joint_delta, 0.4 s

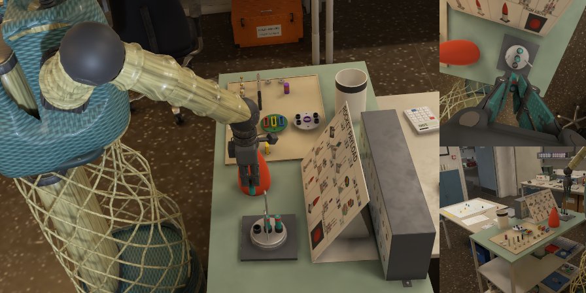R joints 156 47 -5 130 -72 -41 51, 516 -424 267, -1 1 -100, -21 -98 -1, 14. Torso joints 797. Base. Camera 418 -1479 1349, 2 74 -67, 98 -14 -13

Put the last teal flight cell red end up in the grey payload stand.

R382495507478400578572486 B500500500
